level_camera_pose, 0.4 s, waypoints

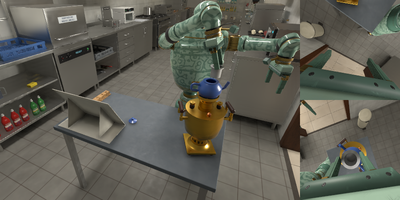R 305 275 749, 29 94 -18, -51 -1 -86, 57. L 627 405 806, 1 100 1, 11 -1 99, 110. Base. Camera 788, 0 52 85, 100 0 0
R576569437529594482449499414057 L657601452501600501511499599110 B500500500

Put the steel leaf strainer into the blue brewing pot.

R573575439529594482448500414047 L657601451500600501510499599110
